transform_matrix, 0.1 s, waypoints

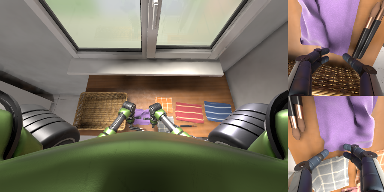R 233 -76 38, 10 2 -99, 99 0 10, 36, tips 0 -27 145, 12 26 146, -12 26 146. L 237 105 48, 8 0 -100, -100 0 -8, 33, tips 0 26 146, 12 -25 147, -12 -25 146. Base. Head 0 69. Camera 87 0 1016, 36 0 -93, 0 -100 0
right matrix: 0.003 0.995 0.105 0.233 1.000 -0.005 0.019 -0.076 0.019 0.105 -0.994 0.038; gripper: 0.036; thumb: 0.000 -0.027 0.145; index: 0.012 0.026 0.146; middle: -0.012 0.026 0.146
left matrix: -0.005 -0.997 0.078 0.237 -1.000 0.005 -0.002 0.105 0.001 -0.078 -0.997 0.048; gripper: 0.033; thumb: 0.000 0.026 0.146; index: 0.012 -0.025 0.147; middle: -0.012 -0.025 0.146
base: 0.000 0.000 0.000
head: -0.001 1.200

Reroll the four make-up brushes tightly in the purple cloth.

right matrix: 0.004 1.000 0.028 0.232 1.000 -0.004 0.004 -0.075 0.004 0.028 -1.000 0.032; thumb: 0.000 -0.028 0.145
left matrix: -0.004 -0.999 0.047 0.232 -1.000 0.004 0.001 0.105 -0.001 -0.047 -0.999 0.039; gripper: 0.035; thumb: 0.000 0.027 0.146; index: 0.012 -0.026 0.147; middle: -0.012 -0.026 0.147
head: -0.010 1.196
